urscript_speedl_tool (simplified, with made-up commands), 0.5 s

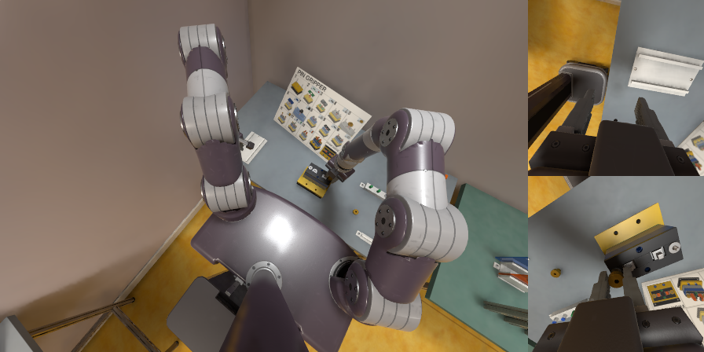R 293 768 310, 0 100 0, -63 0 78, 24. L -131 767 426, 0 100 1, 57 -1 82, 66. Base. Camera 916, 0 92 38, 100 0 0

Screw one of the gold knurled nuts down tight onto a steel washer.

right: speedl(in_tool([0.000, 0.001, 0.002, 0.01, 0.01, 2.07]), a=5)
right: rq_move(255)
left: speedl(in_tool([0.000, 0.000, 0.000, 0.00, 0.00, 0.00]), a=5)
left: rq_move(77)
set_base([0.000, 0.000, 0.000])
